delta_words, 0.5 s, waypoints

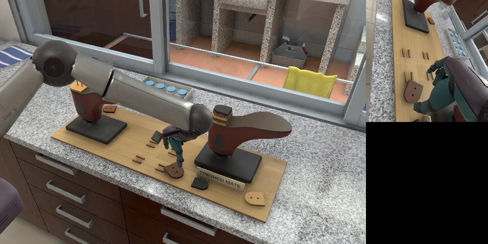R -31 696 739, 0 100 0, -47 0 88, 52, tips 15 1 124, 15 93 126, 6 43 74, -10 40 66, -21 39 60. Base. Camera 785, 0 61 79, 100 0 0

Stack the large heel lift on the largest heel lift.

R right 6 down 12 near 2 tipaway 0 open 1t500500500i500500500m500500499r500500500l500500500 B500500500
